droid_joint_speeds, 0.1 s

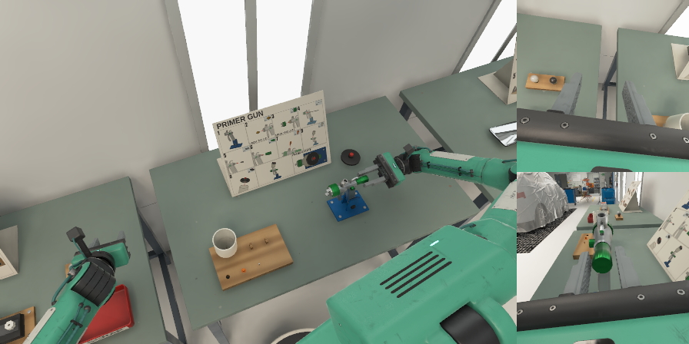R joints 24 75 -63 78 1 80 -139, 453 -439 176, 19 98 1, 97 -19 14, 32. L joints 113 71 -124 122 47 -39 -122, 616 322 338, 74 -20 -64, -27 -96 0, 53. Torso joints 819. Base. Camera 114 189 1180, 46 -29 -84, -55 -84 -1

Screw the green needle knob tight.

[0.00, 0.00, 0.00, 0.01, 0.00, -0.02, -0.05, 1.00, 0.00, 0.00, 0.00, 0.00, 0.00, 0.00, 0.00, 0.52, 0.000, 0.000, 0.000, 0.00]
